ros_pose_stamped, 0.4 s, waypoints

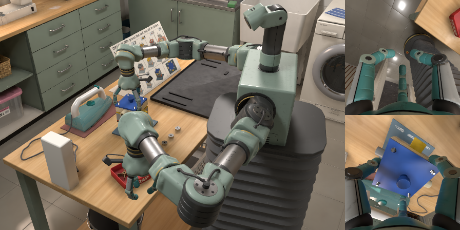R 591 -161 138, -3 -3 -100, 17 98 -4, 109, tips 0 -55 147, 58 34 147, -55 34 147. L 336 403 225, 0 0 -100, 71 -70 0, 37, tips 0 27 146, 23 -13 146, -23 -13 146. Base. Camera 15 1153 1060, 23 -79 -57, -96 -28 0
right_pose: {position: {x: 0.5912, y: -0.1614, z: 0.1380}, orientation: {x: -0.086, y: -0.996, z: 0.017, w: 0.013}}
right_gripper: {position: 0.1086}
right_thumb: {thumb_x: 0.0000, thumb_y: -0.0553, thumb_z: 0.1472}
right_index: {index_x: 0.0576, index_y: 0.0338, index_z: 0.1469}
right_middle: {middle_x: -0.0552, middle_y: 0.0342, middle_z: 0.1467}
left_pose: {position: {x: 0.3363, y: 0.4029, z: 0.2246}, orientation: {x: -0.922, y: -0.387, z: 0.000, w: 0.001}}
left_gripper: {position: 0.0374}
left_thumb: {thumb_x: 0.0000, thumb_y: 0.0269, thumb_z: 0.1462}
left_index: {index_x: 0.0230, index_y: -0.0131, index_z: 0.1463}
left_middle: {middle_x: -0.0233, middle_y: -0.0133, middle_z: 0.1465}
base: {forward: 0.0000, left: 0.0000, turn_left: 0.000}

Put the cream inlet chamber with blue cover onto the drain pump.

right_pose: {position: {x: 0.5906, y: -0.1611, z: 0.1352}, orientation: {x: -0.060, y: -0.998, z: 0.010, w: 0.016}}
right_gripper: {position: 0.0936}
right_thumb: {thumb_x: 0.0000, thumb_y: -0.0363, thumb_z: 0.1453}
right_index: {index_x: 0.0033, index_y: 0.0161, index_z: 0.1369}
right_middle: {middle_x: -0.0032, middle_y: 0.0152, middle_z: 0.1367}
left_pose: {position: {x: 0.3358, y: 0.4028, z: 0.2249}, orientation: {x: -0.922, y: -0.387, z: 0.000, w: 0.002}}
left_thumb: {thumb_x: 0.0000, thumb_y: 0.0263, thumb_z: 0.1462}
left_index: {index_x: 0.0230, index_y: -0.0132, index_z: 0.1462}
left_middle: {middle_x: -0.0233, middle_y: -0.0127, middle_z: 0.1464}
base: {forward: 0.0000, left: -0.0001, turn_left: 0.000}
